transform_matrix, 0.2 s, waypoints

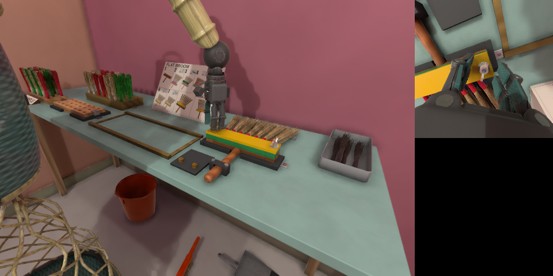R 675 -246 85, 0 -1 -100, 43 90 0, 50. Base. Camera 175 -690 355, 65 62 -45, 70 -72 2
matrix: -0.905 0.426 0.002 0.675 0.426 0.905 -0.006 -0.246 -0.005 -0.005 -1.000 0.085; gripper: 0.050
base: 0.000 0.000 0.000

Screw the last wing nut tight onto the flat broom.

matrix: -0.908 0.419 -0.002 0.675 0.419 0.908 0.001 -0.246 0.002 0.000 -1.000 0.084
